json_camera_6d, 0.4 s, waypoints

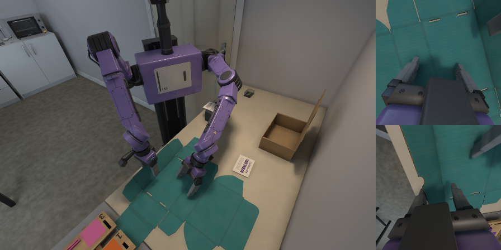R -167 196 784, 10 75 65, 80 33 -50, 62. L -12 255 767, -39 81 43, -47 -58 67, 93. Base. Camera 725, -6 -73 -68
{"right": {"position": [-0.167, 0.196, 0.784], "rotation": [0.592, -0.574, 0.566, 0.799, 0.326, -0.505], "gripper": 0.062}, "left": {"position": [-0.012, 0.255, 0.767], "rotation": [-0.791, -0.062, -0.609, -0.469, -0.577, 0.669], "gripper": 0.093}, "base": [0.000, 0.000, 0.000]}

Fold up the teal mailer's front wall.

{"right": {"position": [-0.119, 0.213, 0.745], "rotation": [0.581, -0.649, 0.492, 0.795, 0.321, -0.515], "gripper": 0.070}, "left": {"position": [-0.015, 0.267, 0.777], "rotation": [-0.795, -0.059, -0.604, -0.465, -0.581, 0.668], "gripper": 0.094}, "base": [0.000, 0.000, 0.001]}
